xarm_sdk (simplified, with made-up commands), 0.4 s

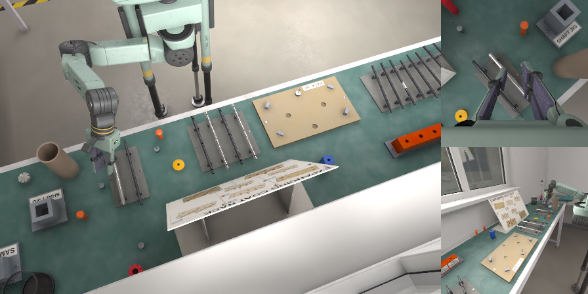R 627 -342 131, 38 -30 -88, -63 -77 -1, 28. Base. Camera 1077 -114 1094, -39 14 -91, 30 95 2
arm.set_servo_cartesian([627.1, -341.7, 131.4, -179.6, -28.9, -39.5])
arm.set_gripper_position(201)
base.move(0.0, 0.0, 0.0)

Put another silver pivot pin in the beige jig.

arm.set_servo_cartesian([637.5, -387.4, 103.9, -179.6, -29.4, -43.2])
base.move(-0.1, 0.2, 0.0)
